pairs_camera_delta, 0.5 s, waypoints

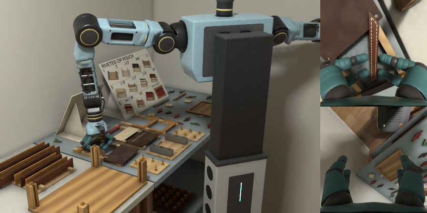R 423 -131 1882, 0 94 35, -95 11 -29, 112, tips 19 -66 131, 19 66 131, -19 66 131, -19 -66 131. L -246 184 1580, 9 97 24, -90 18 -41, 19, tips 19 18 108, 19 -17 108, -19 -17 108, -19 17 108. Base. Camera 739, 0 -94 -35

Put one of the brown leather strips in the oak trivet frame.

R: position x=+0 y=+0 z=+0 rotation rx=+0.0 ry=+0.0 rz=+0.1 thumb thumb_x=+0 thumb_y=+0 thumb_z=+0 index index_x=+0 index_y=+0 index_z=+0 middle middle_x=+0 middle_y=+0 middle_z=+0 ring ring_x=+0 ring_y=+0 ring_z=+0 | L: position x=+0 y=+3 z=+0 rotation rx=+0.0 ry=+0.0 rz=+0.1 grip=-6 thumb thumb_x=+0 thumb_y=-6 thumb_z=+1 index index_x=+0 index_y=+5 index_z=+0 middle middle_x=+0 middle_y=+5 middle_z=+0 ring ring_x=+0 ring_y=-5 ring_z=+1 | base forward=+0 left=+0 turn_left=+0.0
